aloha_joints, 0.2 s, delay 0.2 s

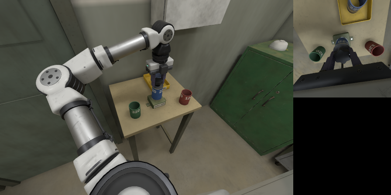R joints -31 105 74 105 71 102 92, 659 -187 148, 0 0 -100, 17 -98 0, 42. Torso joints 526. Camera 248 -20 499, 67 -18 -72, -26 -97 0
[-0.540, 1.831, 1.284, 1.831, 1.240, 1.772, 1.603, 0.38, 0.526]

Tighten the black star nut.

[-0.542, 1.822, 1.277, 1.844, 1.252, 1.770, 2.464, 0.29, 0.526]
